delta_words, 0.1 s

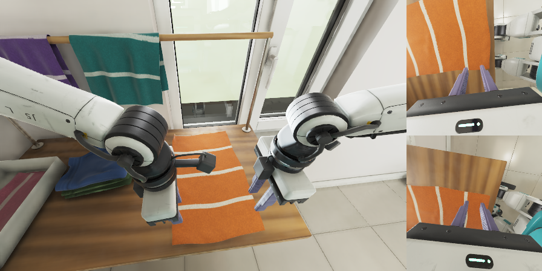R 140 389 188, -7 100 3, 12 4 -99, 35. L -66 389 160, 6 100 6, 16 5 -99, 37. Base. Head 0 42. Camera 467, 0 67 74, 100 0 0

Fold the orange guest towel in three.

R right 1 down 14 near 22 tipnear 1 L right 4 down 14 near 23 tipnear 2 cw 2 tipleft 1 B500500500 E499500
